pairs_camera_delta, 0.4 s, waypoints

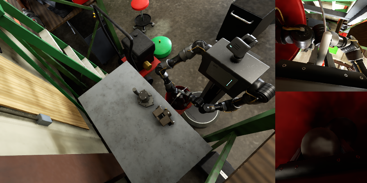R 485 132 1643, 48 59 65, -87 18 47, 83. L 406 -3 1411, -64 -48 60, -36 -51 -78, 19. Camera 2392, -18 -38 -91

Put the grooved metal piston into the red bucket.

R: position x=-7 y=+35 z=+109 rotation rx=+12.6 ry=-15.6 rz=+17.0 grip=-10 | L: position x=+0 y=-1 z=-1 rotation rx=-0.1 ry=-0.1 rz=+0.0 grip=-19
